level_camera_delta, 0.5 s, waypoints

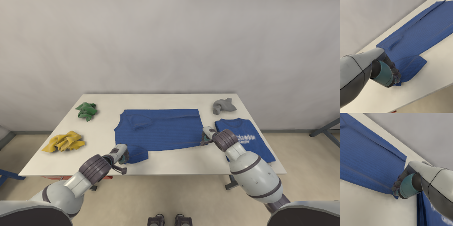R 237 702 378, 0 100 1, -1 -1 100, 0, tips 19 50 154, 30 59 154, 5 65 155. L -265 691 252, 0 100 2, 1 2 -100, 0, tips 20 -49 153, 30 -58 153, 6 -62 154. Base. Head 0 48. Camera 1542, 0 74 67, 100 0 0

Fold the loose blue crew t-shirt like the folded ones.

R500487510495500500501t507538482i498477489m501487493 L500472518494500500500t506466484i497522489m501509495 B500500500
